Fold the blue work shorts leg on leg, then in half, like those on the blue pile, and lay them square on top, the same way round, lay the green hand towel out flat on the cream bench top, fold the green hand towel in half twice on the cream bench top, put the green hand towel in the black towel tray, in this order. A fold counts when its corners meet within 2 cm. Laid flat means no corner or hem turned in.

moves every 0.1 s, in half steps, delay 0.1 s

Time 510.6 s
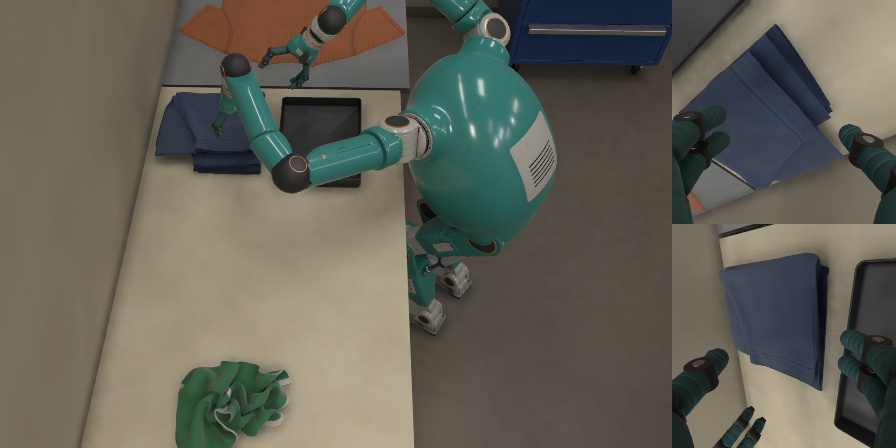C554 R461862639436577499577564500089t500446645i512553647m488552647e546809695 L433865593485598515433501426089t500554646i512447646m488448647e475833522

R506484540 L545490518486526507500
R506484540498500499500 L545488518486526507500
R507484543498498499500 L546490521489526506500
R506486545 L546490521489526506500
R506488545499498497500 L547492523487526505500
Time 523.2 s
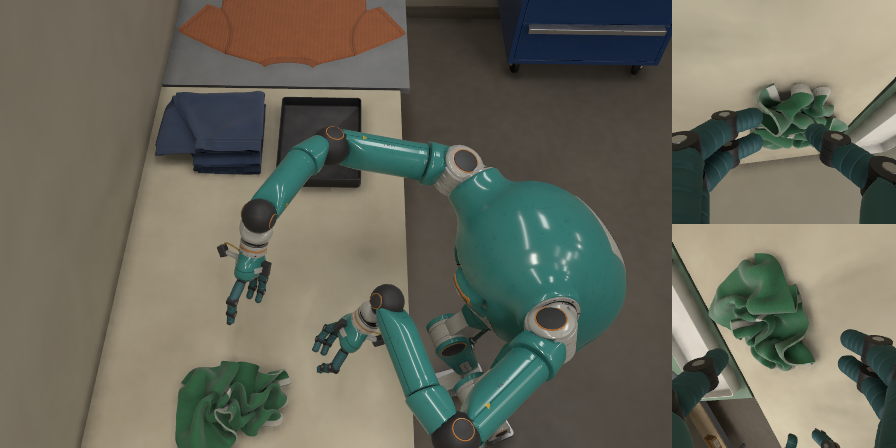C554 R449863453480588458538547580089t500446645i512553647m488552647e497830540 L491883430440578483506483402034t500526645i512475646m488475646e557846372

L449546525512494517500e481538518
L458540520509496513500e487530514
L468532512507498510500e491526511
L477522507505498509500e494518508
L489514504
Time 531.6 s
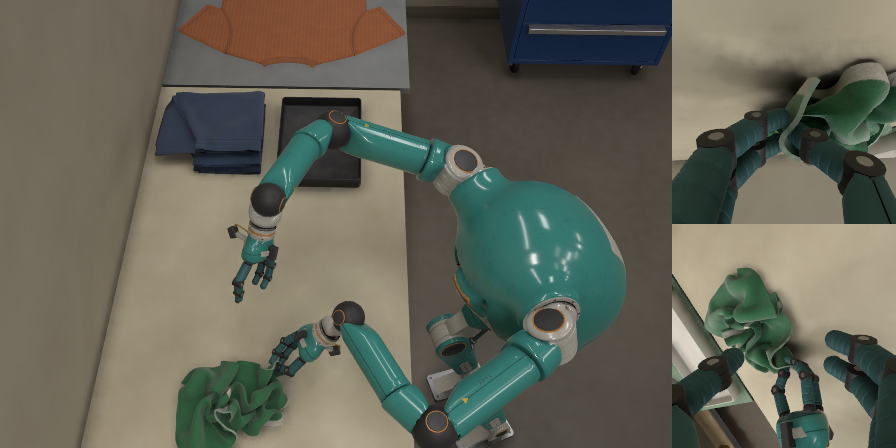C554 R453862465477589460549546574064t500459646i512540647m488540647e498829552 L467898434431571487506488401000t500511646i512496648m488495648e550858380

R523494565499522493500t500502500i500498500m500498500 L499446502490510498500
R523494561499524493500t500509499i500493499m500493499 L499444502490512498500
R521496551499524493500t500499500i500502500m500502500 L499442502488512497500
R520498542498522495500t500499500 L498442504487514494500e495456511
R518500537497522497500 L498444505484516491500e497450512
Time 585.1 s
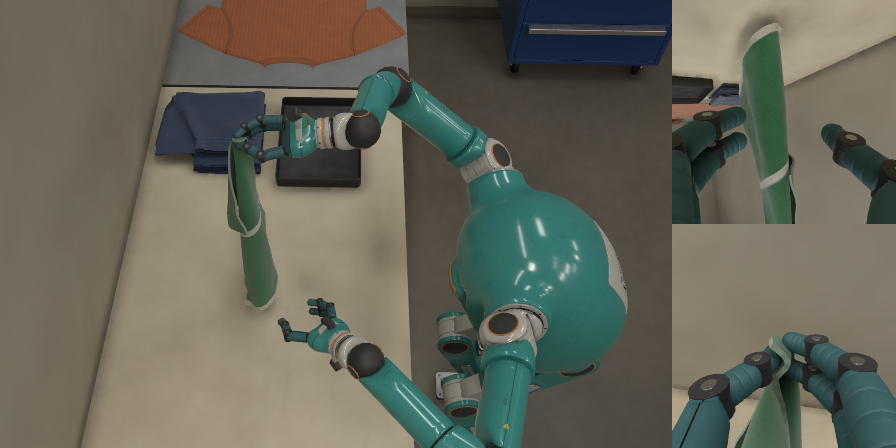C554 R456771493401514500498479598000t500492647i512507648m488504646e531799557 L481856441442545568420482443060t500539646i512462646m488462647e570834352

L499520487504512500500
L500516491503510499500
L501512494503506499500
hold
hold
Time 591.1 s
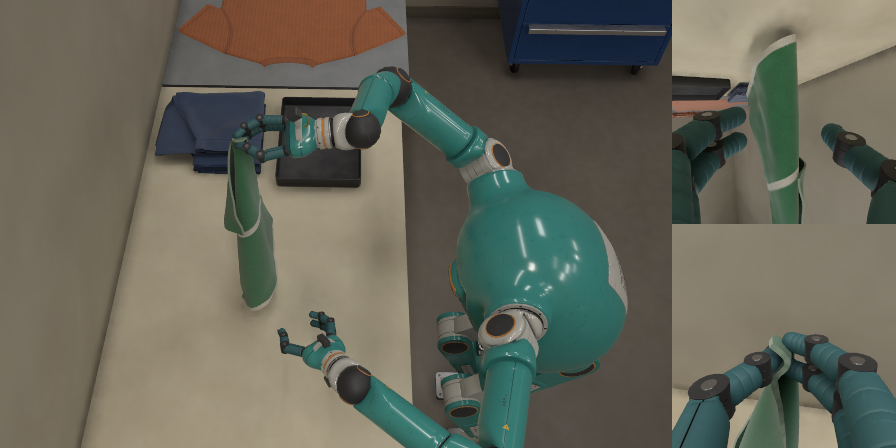C554 R456771493401514500498479598000t500492647i512507648m488504646e531799557 L481861438450542575414485451060t500539646i512462646m488462647e571835351

hold
hold
hold
hold
hold
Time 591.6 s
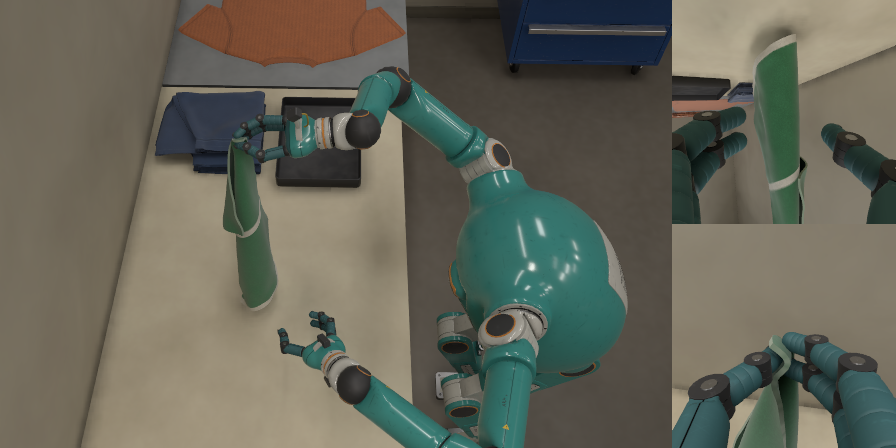C554 R456771493401514500498479598000t500492647i512507648m488504646e531799557 L481861438450542575414485451060t500539646i512462646m488462647e571835351

hold
hold
hold
hold
hold
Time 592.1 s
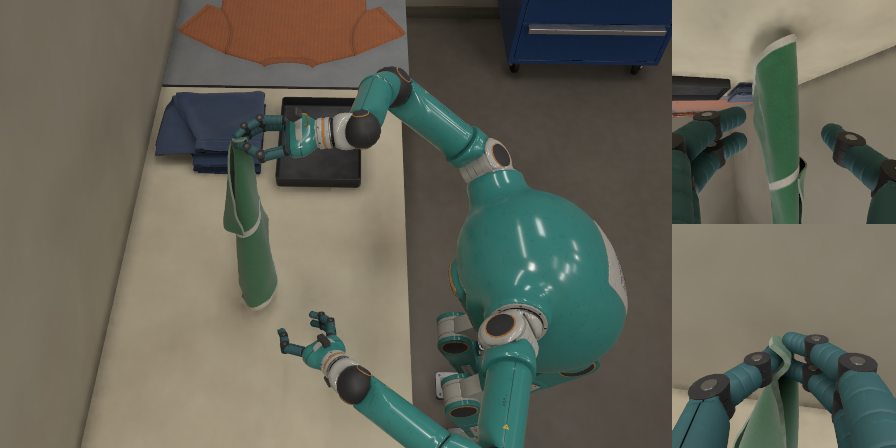C554 R456771493401514500498479598000t500492647i512507648m488504646e531799557 L481861438450542575414485451060t500539646i512462646m488462647e571835351

hold
hold
hold
hold
hold
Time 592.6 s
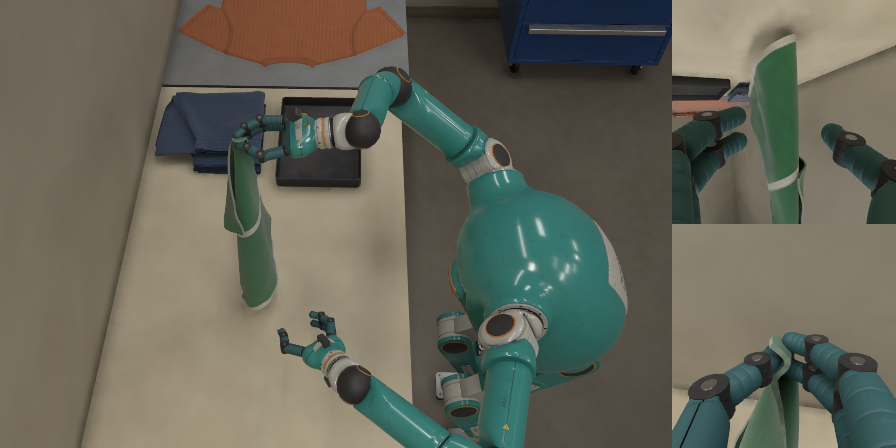C554 R456771493401514500498479598000t500492647i512507648m488504646e531799557 L481861438450542575414485451060t500539646i512462646m488462647e571835351

hold
hold
hold
hold
hold
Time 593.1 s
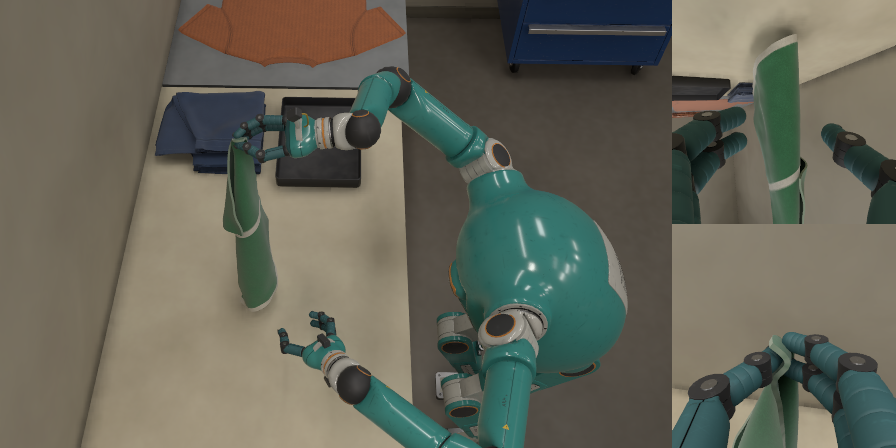C554 R456771493401514500498479598000t500492647i512507648m488504646e531799557 L481861438450542575414485451060t500539646i512462646m488462647e571835351

hold
hold
hold
hold
hold
L501498503
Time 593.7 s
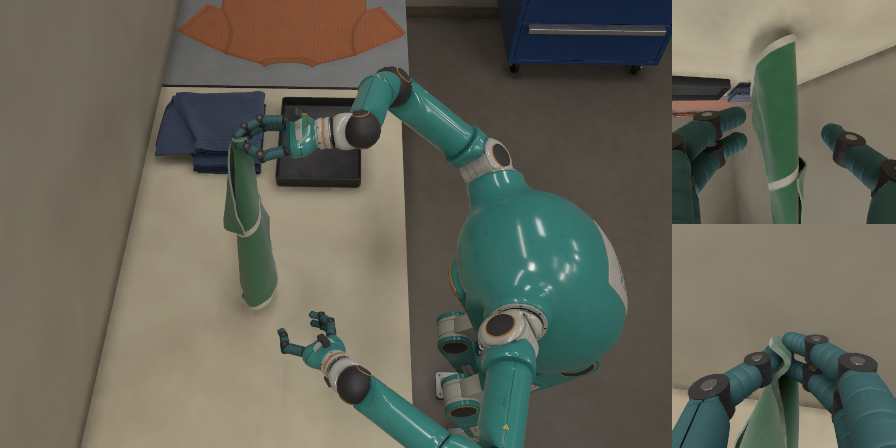C554 R456771493401514500498479598000t500492647i512507648m488504646e531799557 L481861438450542575414485451060t500539646i512462646m488462647e571835351

L500492511505502502500
L500482524513502506500
L499470537518500508500e490500502
L499460546526500512500e488498503
L497454551530496511500e482498505
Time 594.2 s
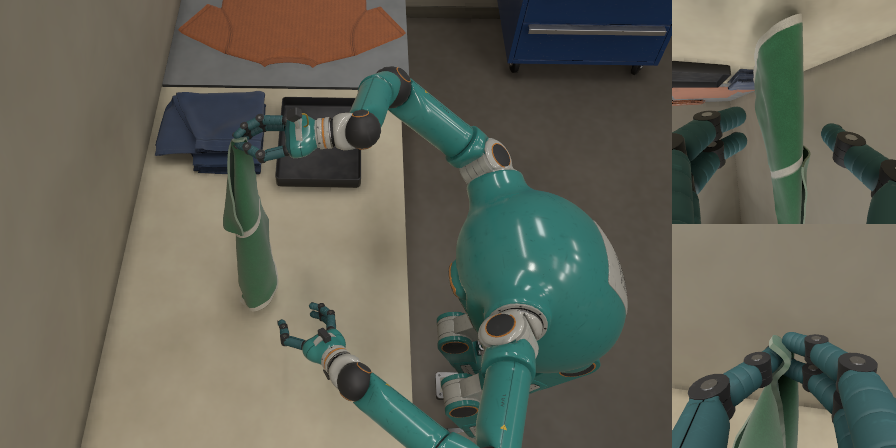C554 R456771493401514500498479598000t500492647i512507648m488504646e531799557 L481857443449534579414486451060t500539646i512462646m488462647e570836352

L495454550532490508500e478504505
L491458544531486505500e474504508
L486472535526480501500
L485486528519476497500
L486506522510472492500e471496511
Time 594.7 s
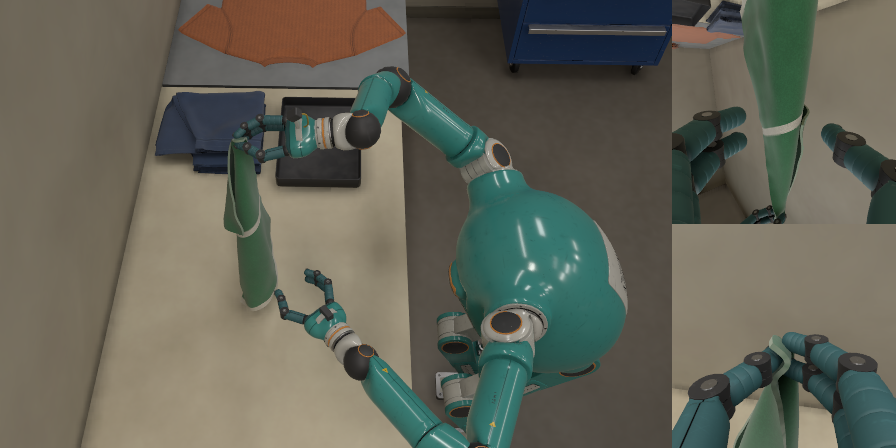C554 R456771493401514501498479598000t500492647i512507648m488504646e531799557 L478845455439508579421496439060t500539646i512462646m488462647e563836354

L490526513499472487500e472496514
L495544506492474483500e475494513
L502552501487476481500e476494513
L508554497483480479500
L513552495480484480500
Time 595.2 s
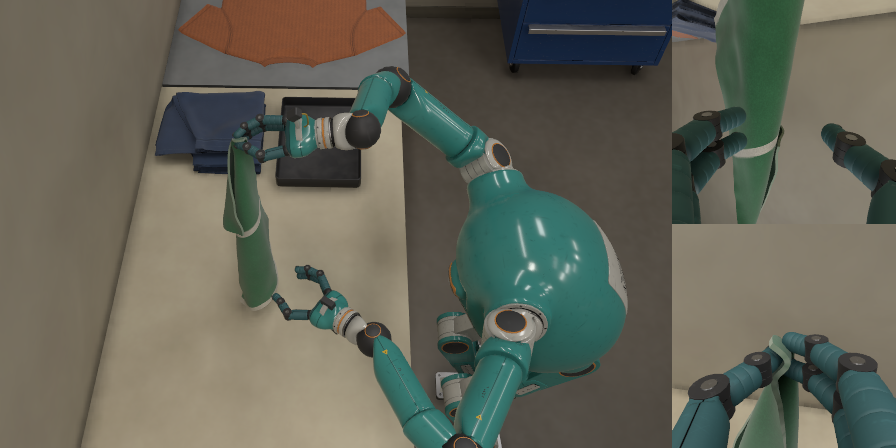C554 R456771493401514501498479598000t500492647i512507648m488504646e531799557 L476853458423517561438504421060t500539646i512462646m488462647e556834357

L513542495482488485500
L511530496487494490500
L505516498494496495500
hold
hold
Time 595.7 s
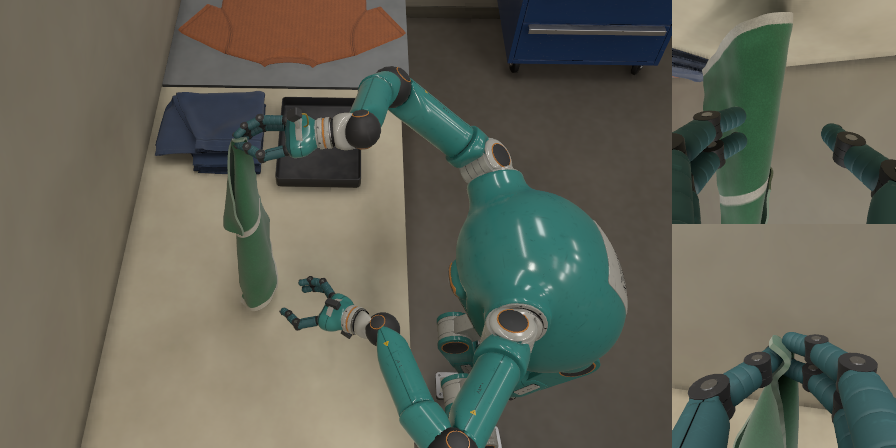C554 R456771493401514500498479598000t500492647i512507648m488504646e531799557 L478864457420534550447500415060t500539646i512462646m488462647e553833359

R500498500500502500500 L501500507500498500500
L504502515500494500500
R501500498500504500500 L505502522500490500500
R502500496500508500500 L507504529499486502500
R502498495500510500500 L508504536499482502500
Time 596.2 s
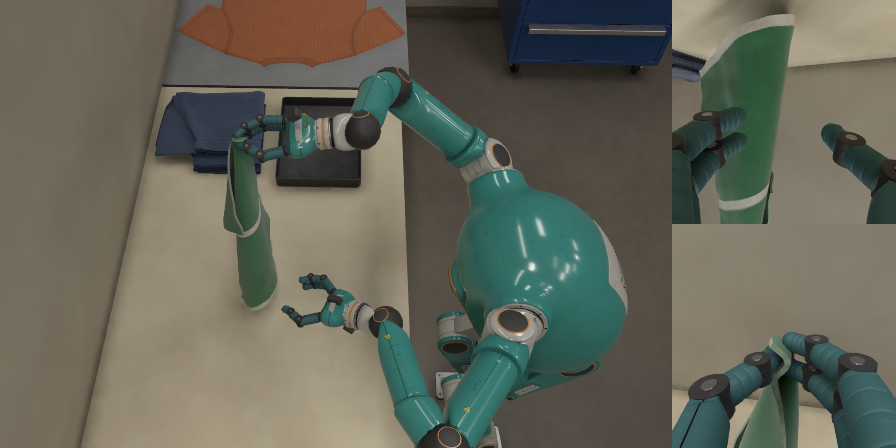C554 R456771493401514502499479598000t500492647i512507648m488504646e532798556 L479864460418534547451500413060t500539646i512462646m488462647e548833362

R502498496500510500500 L509504539501480503500
R502498496500510500500 L510506542501480503500
R502498496500510500500 L510506542499480502500
R502498495500510500500 L510506542499480502500
R502498495500510500500 L510506542502478501500e440496589
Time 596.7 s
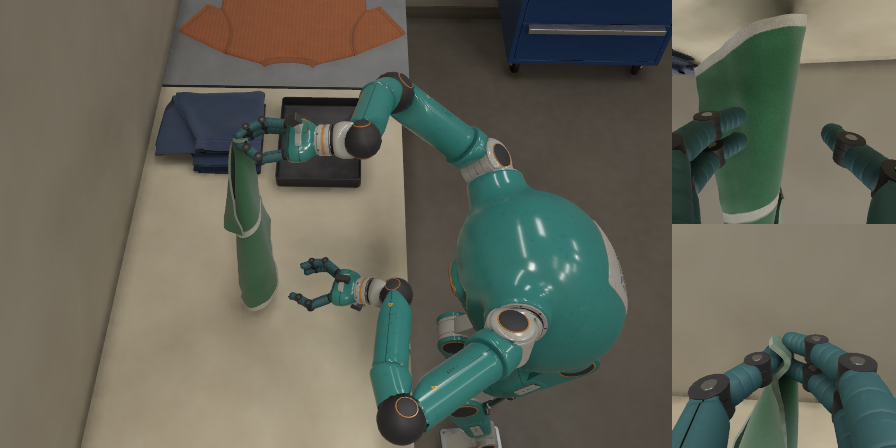C554 R457771492402514512509479597000t500492647i512507648m488504647e532797550 L481866470411533531467500406060t500539646i512462646m488462647e529835379

R502498496500510500500 L510506542501478503500e447496599
R502498496499510502500 L510506542499480502500e454506596
R502500496500512500500 L510506542499480502500e462510595
R502500495500512500500 L510506542499478502500e468506595
R502498495502512501500 L511508540500478500500e477506595
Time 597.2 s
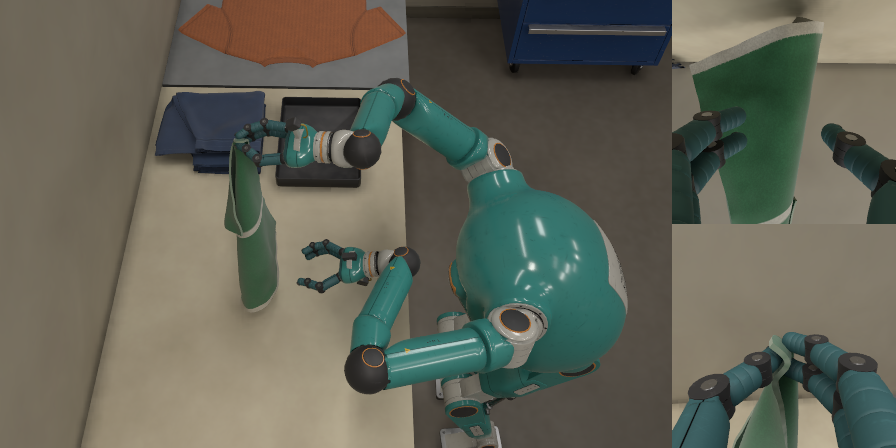C554 R457771491403514521518480596000t500492647i512507648m488504647e533795543 L484867482406531513486500401060t500539646i512462646m488462647e516836404

R502496495502512501500 L512506541500480500500e487492591
R502498495500512500500 L512508541499480502500e496480592
R502500495500512500500 L512508541499480502500e505468595
R502498495499510502500 L510506542499480502500e515454592
R500500496500510500500 L509508539500480500500e525450590
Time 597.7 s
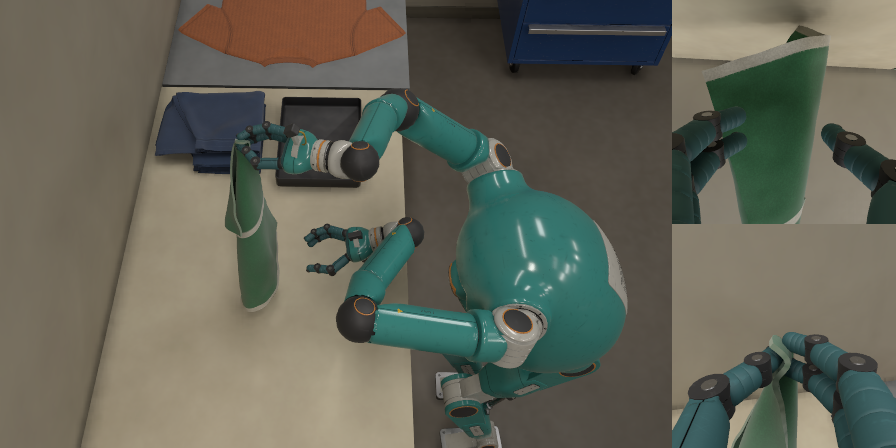C554 R458770490407514533529479593000t500492647i512507648m488504647e534795535 L487869492405530494506500400060t500539646i512462646m488462647e513832430

R502498496500512500500 L509506539500480500500e527462585
R502498495500512500500 L509506539500480500500e529474581
R502498495500510500500 L506506540499480502500e529484577
R502500496501506503500 L506506540499480502500e530490570
R501500498501506503500 L506506540500480500500e529498566
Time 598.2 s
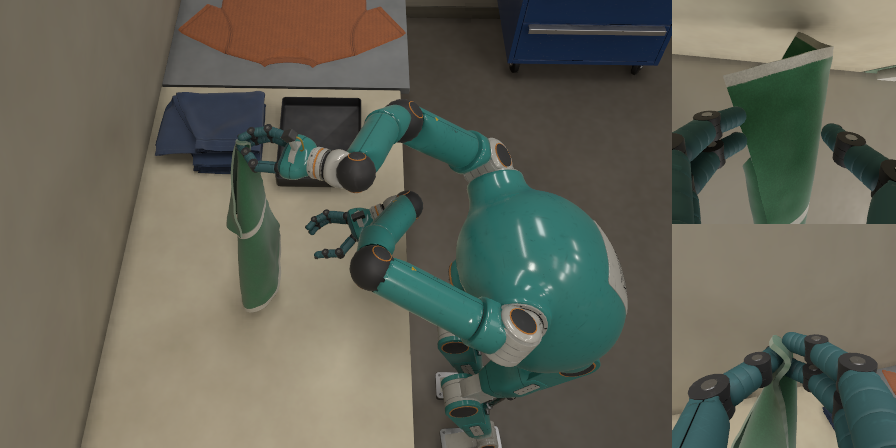C554 R458770489410515542539480590000t500492647i512507648m488505647e536795526 L489871503407529475526500403060t500539646i512462646m488462647e520823454

R501500498500506500500 L503504541500480500500e530504564
R502498496500506500500 L502506538500480500500e535504564
R502500496500506500500 L502506538499482502500e535510560
R501498498500506500500 L502504534499484502500e529518553
R501498498500504500500 L502502529502486501500e526516545
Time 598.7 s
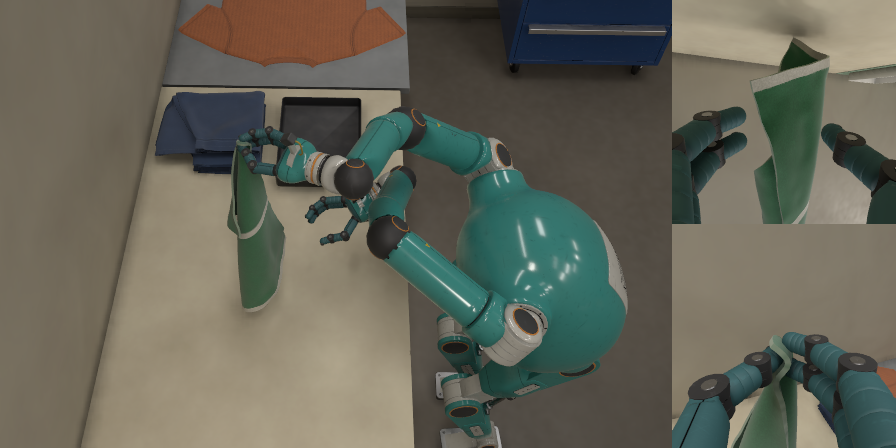C554 R458770489413514547544480587000t500492647i512507648m488505647e537796522 L490873514414528458544499410060t500539646i512462646m488462647e529825472

R501498498500504500500 L502502521502490501500e521510531
L502502514500494500500e514508522
L501502507e508504512
L499500502500498500500
hold
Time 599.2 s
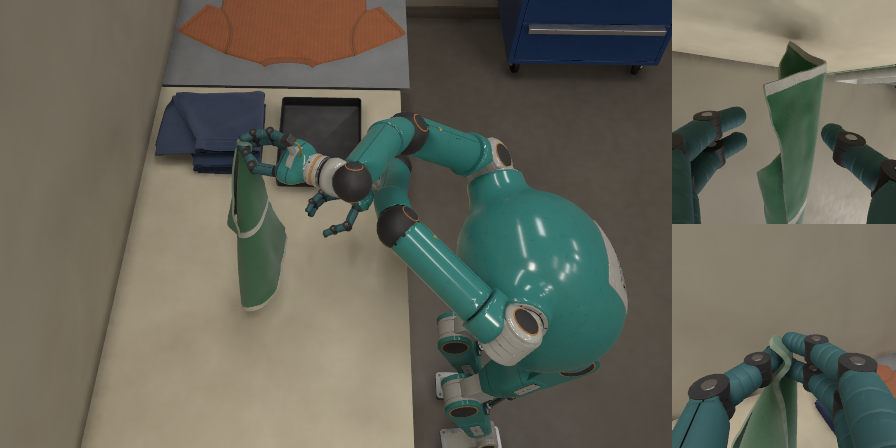C554 R459770488414514550547480586000t500492647i512507648m488505647e538796519 L491873519418528450552500415060t500539646i512462646m488462647e534827480

hold
R500500500
hold
hold
hold
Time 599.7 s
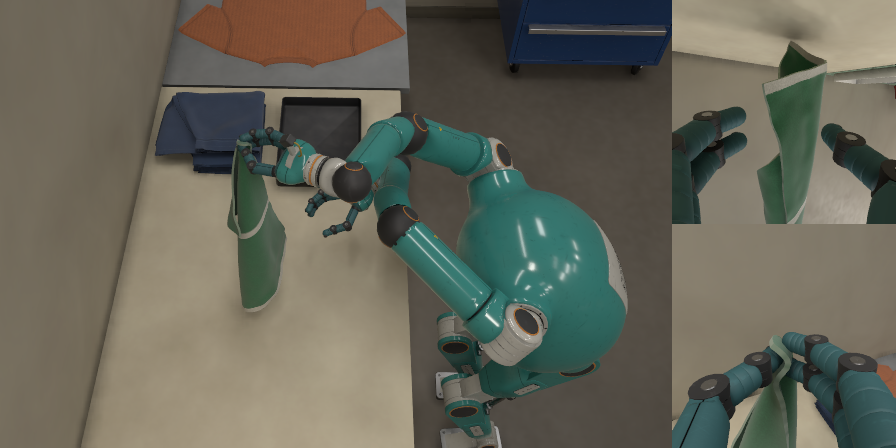C554 R458770488414514550546480586000t500492647i512507648m488505647e538796519 L491873519418528449553500415060t500539646i512462646m488462647e534827480

hold
hold
hold
L493502501t500498500i500502500m500502500
L487504501500498500500t500496500m500503500e506500507
L478508499t500487498i500510499m500510499e510496511
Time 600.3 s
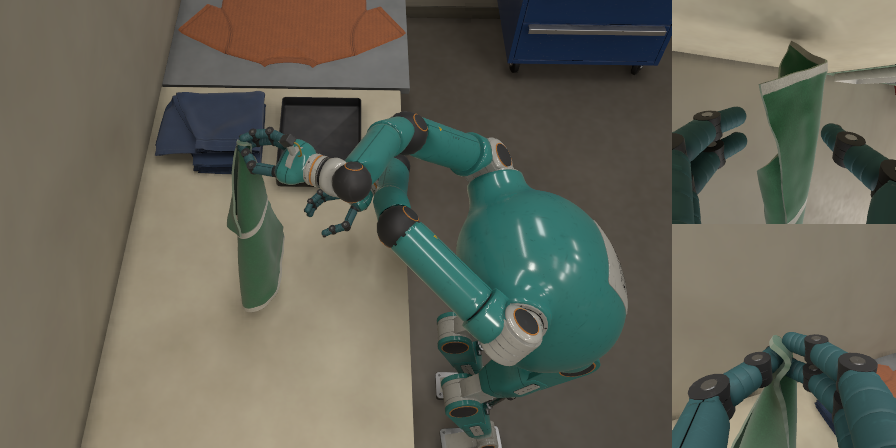C554 R458770488414514550546480586000t500492647i512507648m488505647e538796519 L489874519419528449553500415059t500538646i512463646m488462647e534828480

L472508498500496500500t500496499i500503500m500503499e513494510
L467510496501494498500t500487497i500511498m500511498e510500511
L463512494501494498500t500505501i500498501m500498501e501512507
L459512493500494500500t500505501m500497501e496520505
L458512490500492500500i500495501m500495501
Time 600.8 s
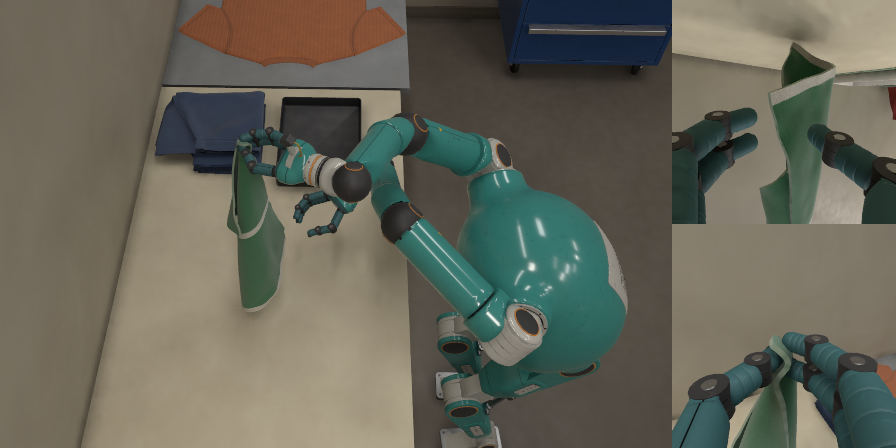C554 R459770488414514550546480586000t500492647i512507648m488505647e538796519 L482876518421529446557500418039t500527644i512471645m488471646e537828483

L462512487503492499500
L464512484503492499500
L467510476501492498500
L474508471501494498500
L479506469500494500500
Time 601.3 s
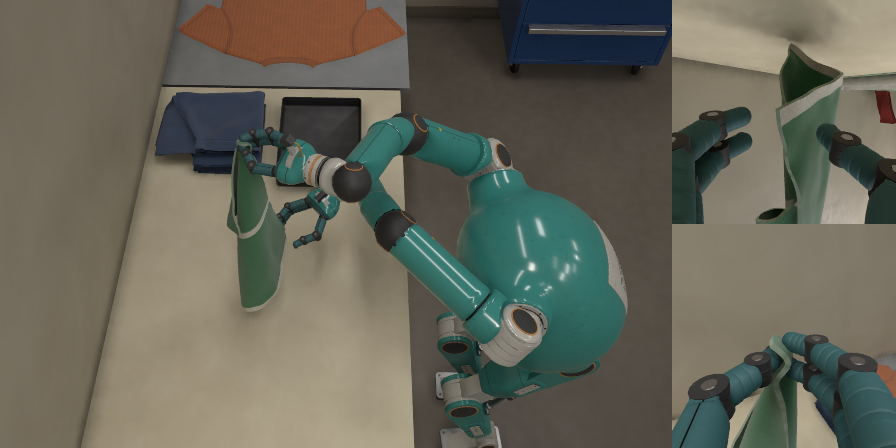C554 R458770488414514549546480586000t500492647i512507648m488505647e538796519 L471880512426530439564500423052t500535645i512466647m488466647e534834482

L485504471500494500500
L489504480
L493502486501498498500
L497500492
hold
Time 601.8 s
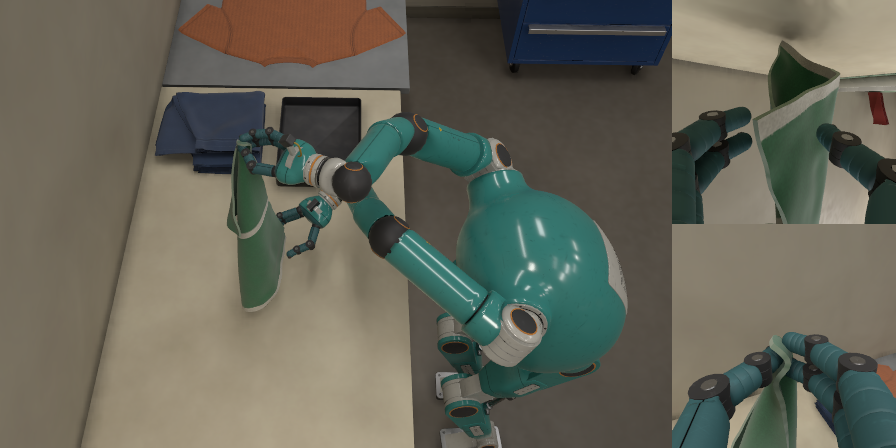C554 R458770488414514549546480586000t500492647i512507648m488505647e538796519 L467881506429531437566500425052t500535645i512466647m488466647e530834478

hold
Lt500496500i500504500m500504500
Lt500495500i500505500m500505500
Lt500495500m500505500
Lt500495500i500505500m500505500
Lt500495500i500505500m500505500
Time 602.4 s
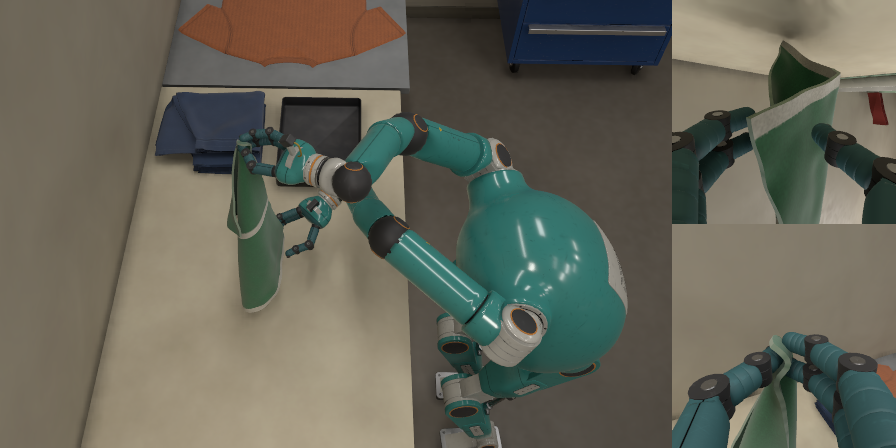C554 R458770488414514550546480586000t500492647i512507648m488505647e538796519 L467881506429531437566500425043t500531646i512470647m488471647e530834478

Lt500495500i500505500m500505500
Lt500495500i500505500m500505500
Lt500495500i500505500m500505500
Lt500495500i500505500m500505500
Lt500495500i500505500m500505500
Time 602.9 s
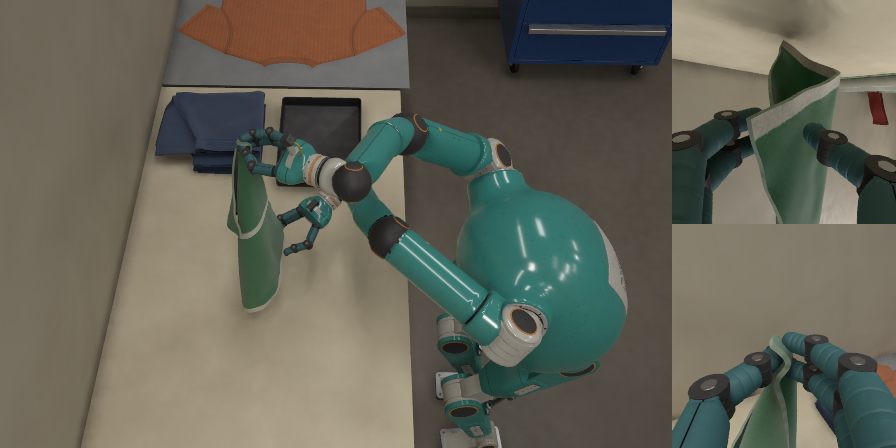C554 R458770488414514550546480586000t500492647i512507648m488505647e538796519 L467881506429531437566500425029t500523645i512477647m488477647e530834478

Lt500495500i500505500m500505500
Lt500495500i500505500m500505500
Lt500495500i500505500m500505500
Lt500495500i500505500m500505500
Lt500495500i500505500m500505500
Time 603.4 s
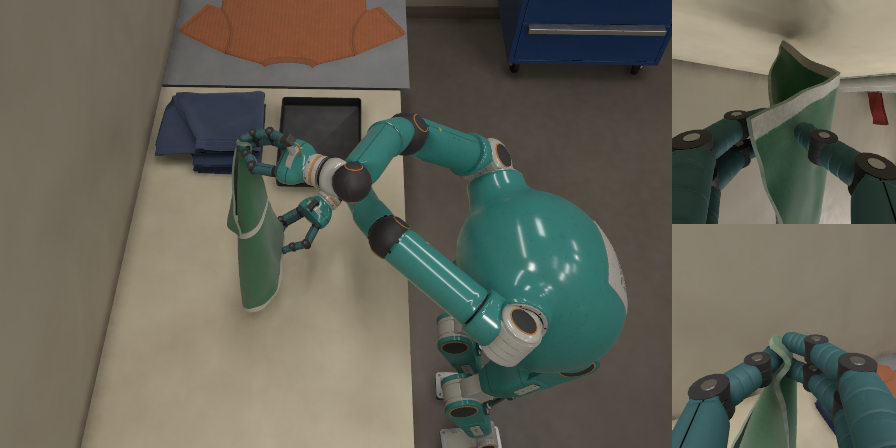C554 R458770488414514550546480586000t500492647i512507648m488505647e538796519 L467881506429531437566500425015t500516645i512484647m488484647e530834478

Lt500495500i500505500m500505500
Lt500495500i500505500m500505500
Lt500495500i500505500m500505500
Lt500495500i500505500m500506500
Lt500495500i500506500m500506500
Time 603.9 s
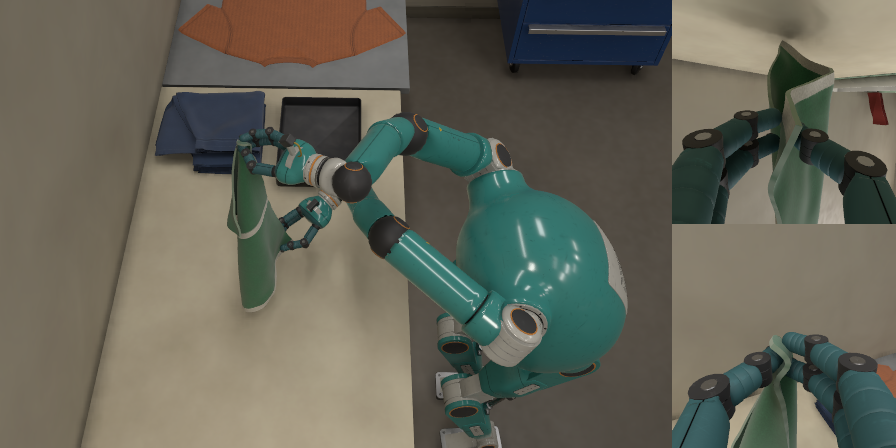C554 R458770488414514550546480586000t500492647i512507648m488505647e538796519 L467881506429531437566500425002t500510646i512490647m488491647e530834478

Lt500494499i500506499m500507499
Lt500498499i500508499m500508499
Li500509498
Lt500493497i500506497m500506497
Lt500486494i500509495m500508495
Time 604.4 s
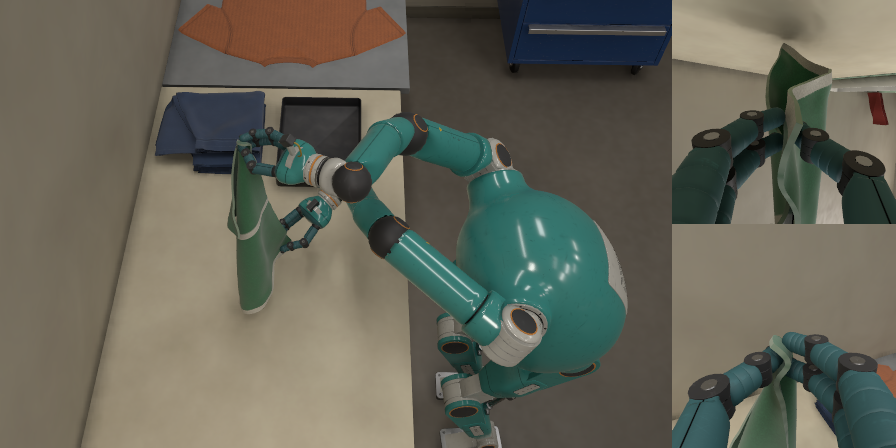C554 R458770488414514550546480586000t500492647i512507648m488505647e538796519 L467881506429531437566500425001t500512647i512493648m488494648e530834478

Lt500481492i500512494m500512494
Lt500481492i500513494m500513494
Lm500513494
hold
hold
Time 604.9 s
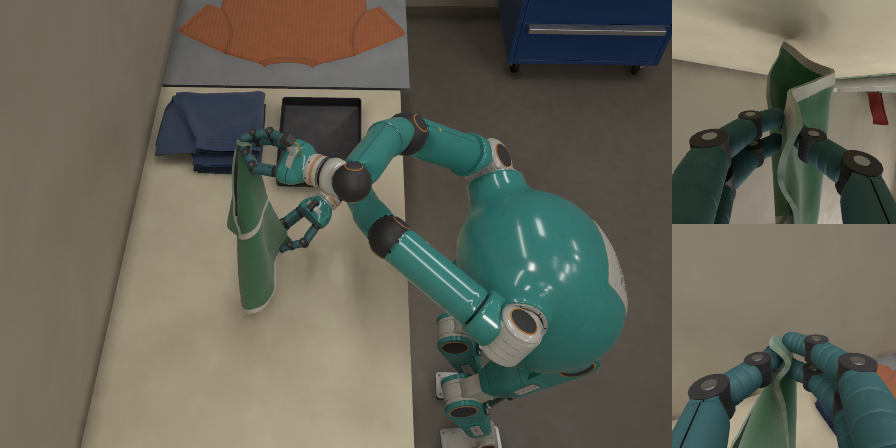C554 R458770488414514550546480586000t500492647i512507648m488505647e538796519 L467881506429531437566500425000t500510647i512492648m488494648e530834478

hold
hold
hold
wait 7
R498498505497500501500 L496500494498502499500
R492496512493498501500 L493498486497506497500
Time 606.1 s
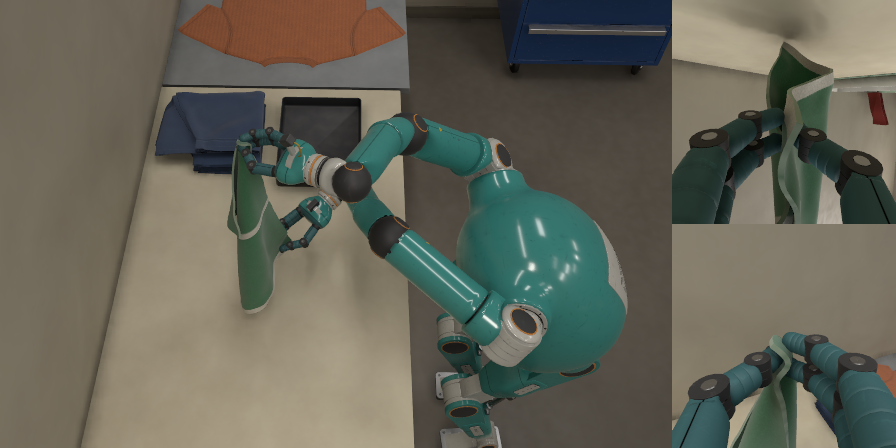C554 R458770489414514549546480586000t500492647i512507648m488505647e538796519 L467881506429531437566499425000t500510647i512492648m488494648e530834478

R489496519490496502500 L487496475494510493500
R487494525486496502500 L484494468492512490500
R484494530483496503500 L478492461490514489500e485464460
R481496533480494504500 L475490458490518489500e487458457
R480496535479494504500 L476490456489518486500
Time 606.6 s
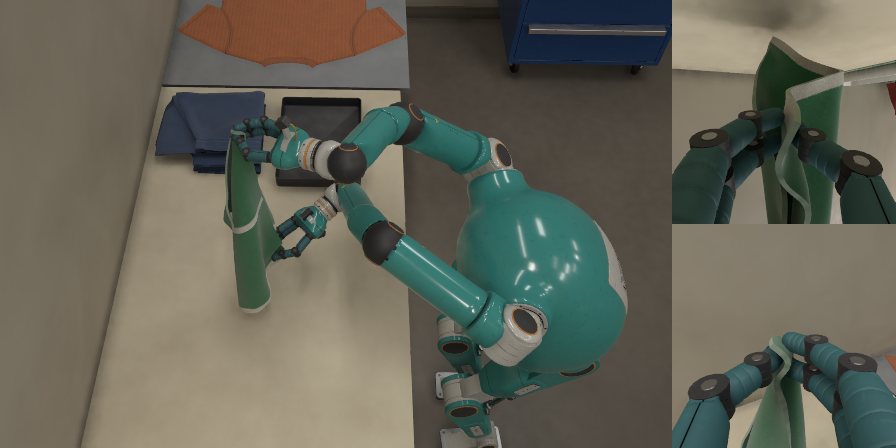C554 R455768495412518544544492590000t500492647i512507648m488505647e536795526 L463879498424532443557489418000t500510647i512492648m488494648e526827469

R480498535479494504500 L476490456489518486500
R481498533479494504500 L476486456489518486500
R480500535479494502500 L478486457486518487500
R480502535479494502500 L478486457485518489500
R481504533479496502500 L477484459487518490500
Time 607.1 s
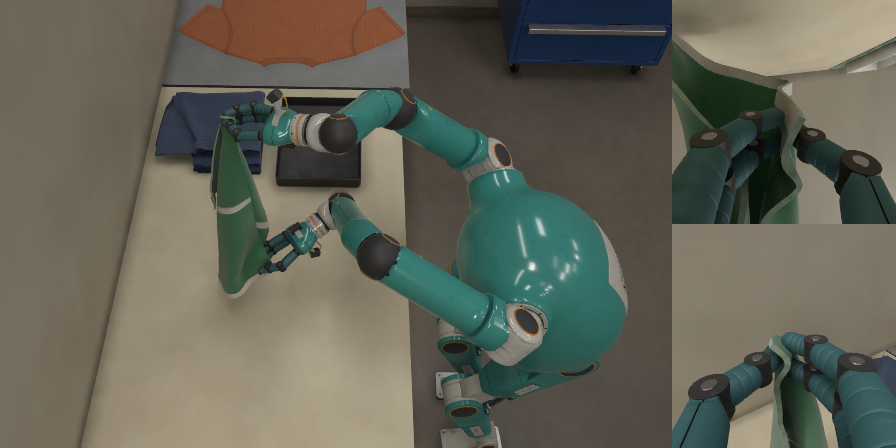C554 R449768504409523535538512592000t500492647i512506648m488505647e533796537 L456876486419536453539472412000t500509647i512492648m488494647e523817455

R481506533479496502500 L477482459488518488500t500483492e495478438
R482506531479494502500 L477482459488518488500e493486433
R482506531479494502500 L476480461487518490500e496488437
R482508531480496500500 L476480461487518490500e497490435
R481510529480496500500 L477478463486518492500e497496435
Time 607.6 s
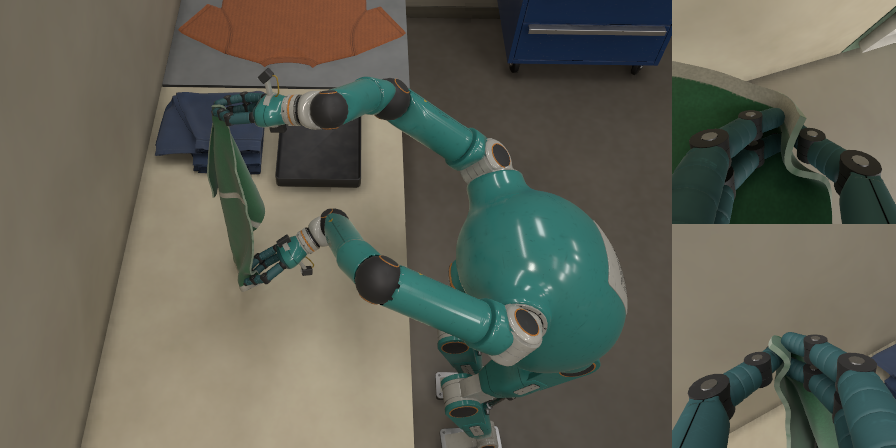C554 R444770513407528525534531589000t500492647i512506647m488505647e530799547 L450871475416539463520458411000t500509647i512492648m488494647e522812438

R481512529480496500500 L477480463486520492500
R480514530481498498500 L475480462486520492500
R481514529479498497500 L477476463486520492500e509492442
R481516527479496497500 L477478463484518491500e506502439
R481518527480496500500 L476478465486518492500e507502446
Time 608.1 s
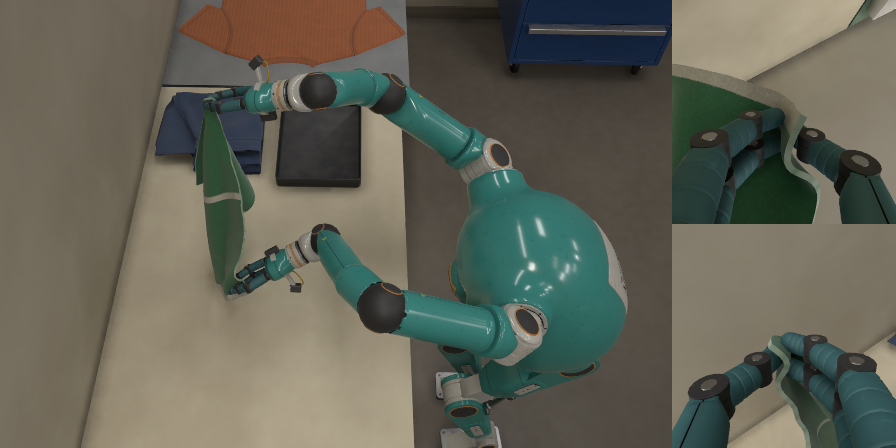C554 R438774521407533517532547582000t500492647i512506647m488505647e528802555 L443865465413542474499446416000t500508647i512492648m488494647e523810421

R480520526481496498500 L475476467486520492500
R482520525480498495500 L477476468485520493500
R483520523482498496500 L478476466485520493500e514498454
R481522522482498496500 L477474468485520493500e511508450
R479524523480498495500 L476474470485520495500e511508457
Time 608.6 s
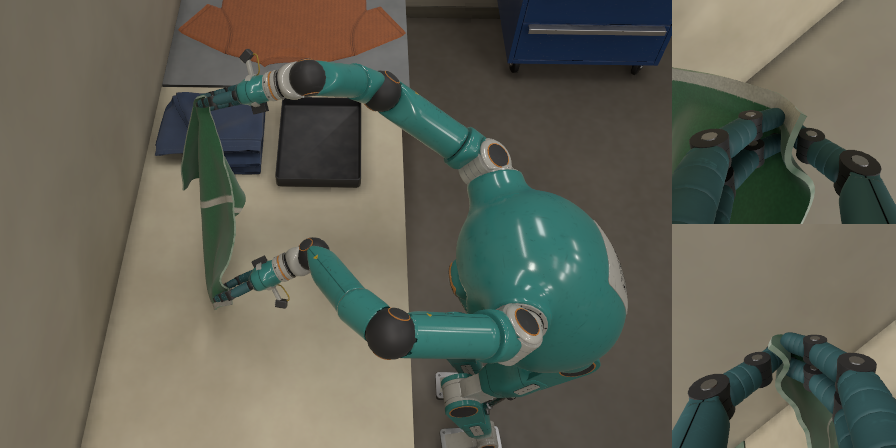C554 R433779527408538507531560574000t500492647i512506647m488505647e527807562 L437858456412545484480435427000t500508647i512492648m488494647e526809407

R479524521480498495500 L476476470485520495500e516498465
R481528522480500495500 L476472470485518495500
R479530521480504495500 L476470470485518493500
R478532521480508495500 L474468471483518494500e509504475
R478534519480510495500 L472468470482518496500e505512474
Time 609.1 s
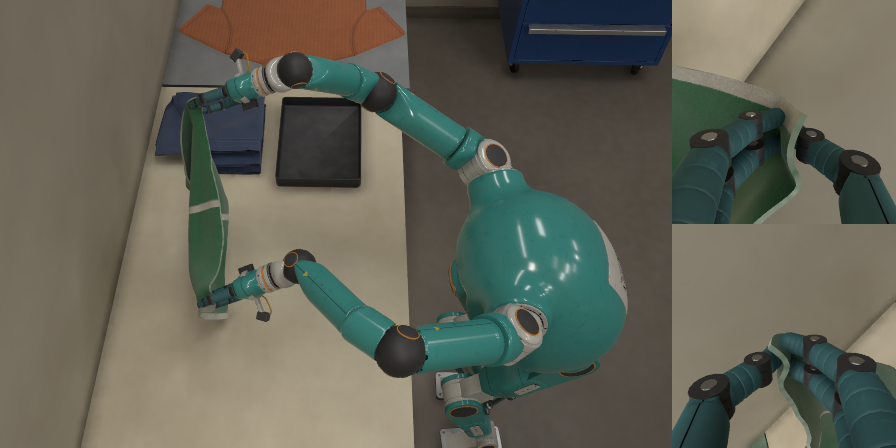C554 R427787533410543501535572560000t500492647i512505647m488506647e525812566 L430850448412548493465427442000t500508647i512493648m488494647e530809398

R478538519478512495500 L472470470483518494500
R478540519478512495500 L474468471483518494500
R477540518478510495500 L472464474482518496500
R476542515479510493500 L472464474482518496500
R475544511481512494500 L473464477482516496500
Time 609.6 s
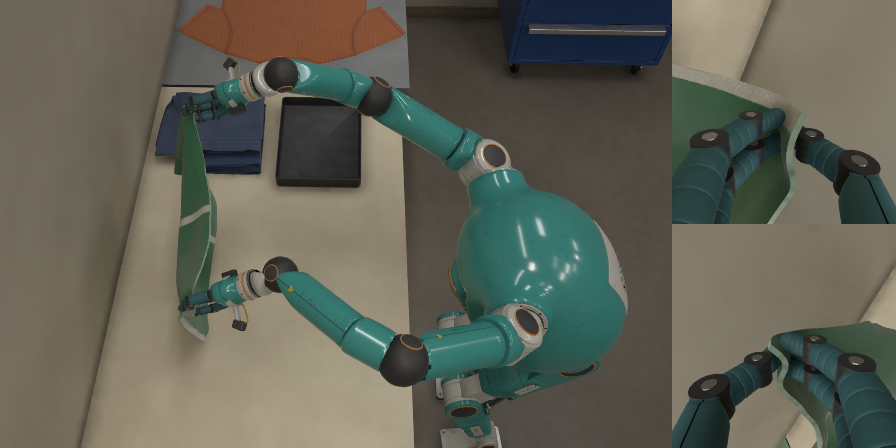C554 R421798538412548500544580541000t500492647i512505647m488506647e522817568 L422841440414551499453420462000t500507646i512493648m488494647e531810394

R476544509480512495500 L472464479482514496500
R476544509478512495500 L471464482480512495500
R477546507479514493500 L472464485480512495500
R477548507479514493500 L472462485482512496500
R478548505480514495500 L472462485482512496500
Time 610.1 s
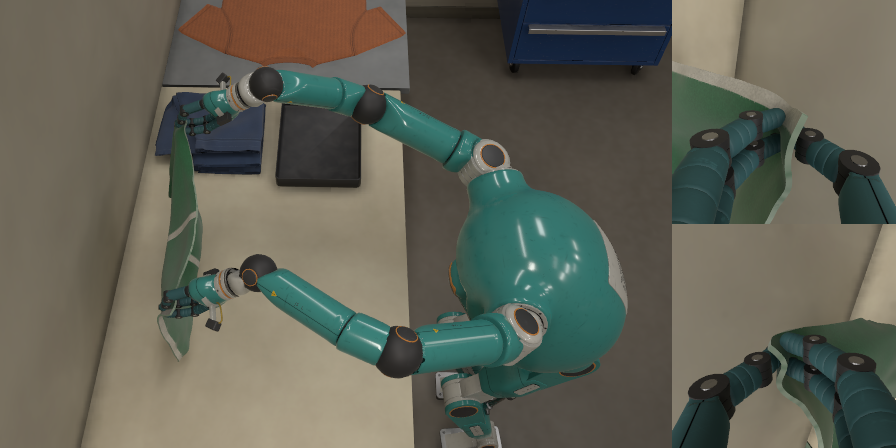C554 R415810540415553501552583521000t500492647i512505647m488506647e519822566 L415832435416555501446418481000t500507646i512493648m488494647e529810398

R479544504482512496500 L474466488484512497500
R481538503485510495500 L478470490486510498500
R487528501489508495500 L484476493489506500500
R491520500493504497500 L489484495492504499500
R497510501496502500500 L495492498496502500500
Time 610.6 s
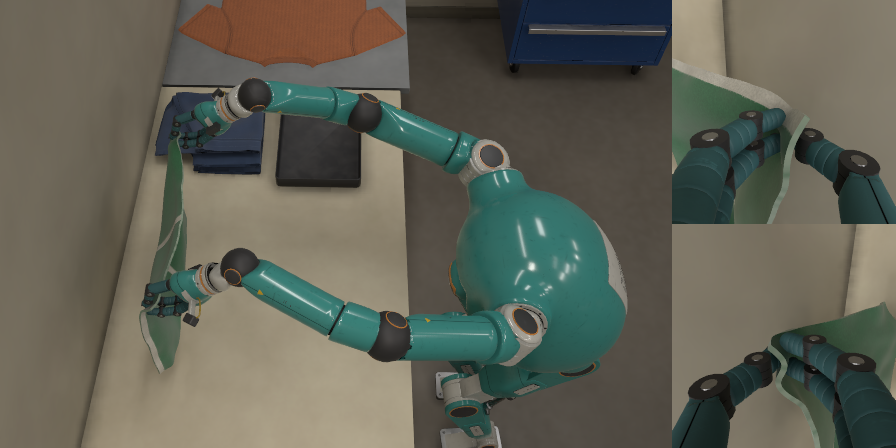C554 R409821541418557501557582502000t500492647i512505647m488506647e517826563 L409824432418557501443418498000t500507646i512493648m488494647e524812407

hold
L500498500
hold
hold
hold
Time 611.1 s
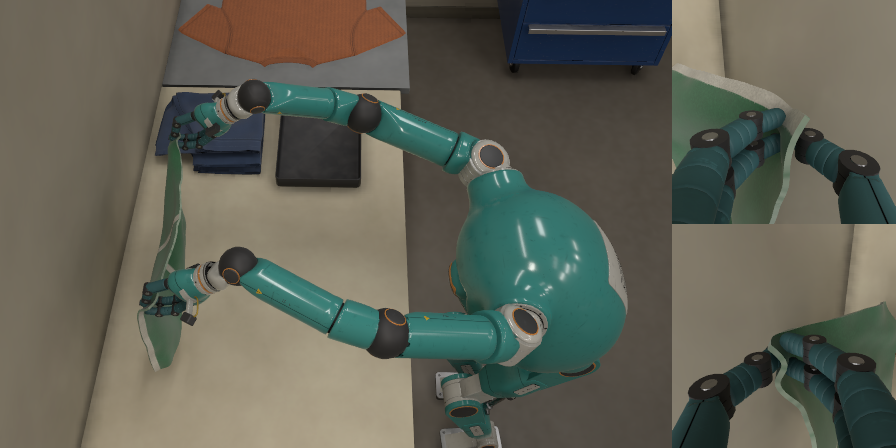C554 R409822541418557500557582500000t500492647i512505647m488506647e517827564 L408822431418557500443418500000t500507646i512493648m488494647e524812409

R500500500
hold
hold
hold
hold
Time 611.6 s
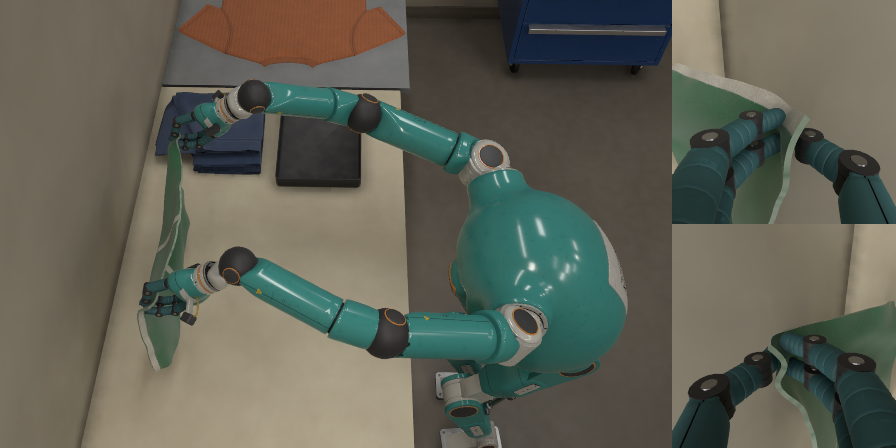C554 R409822541418557500557582500000t500492647i512505647m488506647e517827564 L408822431418557500443418500000t500507646i512493648m488494647e524812409

hold
hold
hold
hold
hold
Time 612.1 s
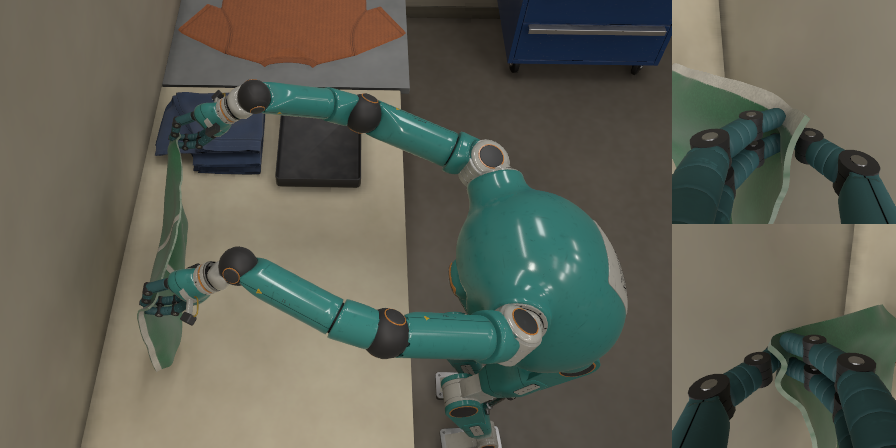C554 R409822541418557500557582500000t500492647i512505647m488506647e517827564 L408822431418557500443418500000t500507646i512493648m488494647e524812409

hold
hold
hold
hold
hold
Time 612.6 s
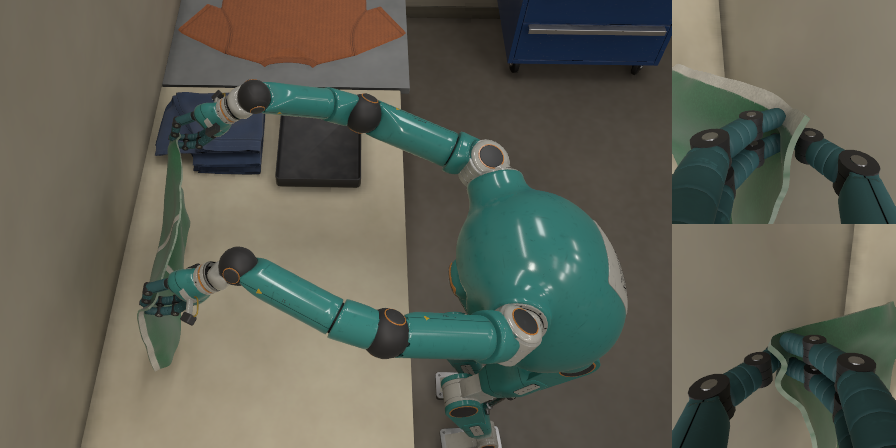C554 R409822541418557500557582500000t500492647i512505647m488506647e517827564 L408822431418557500443418500000t500507646i512493648m488494647e524812409

hold
hold
hold
hold
hold
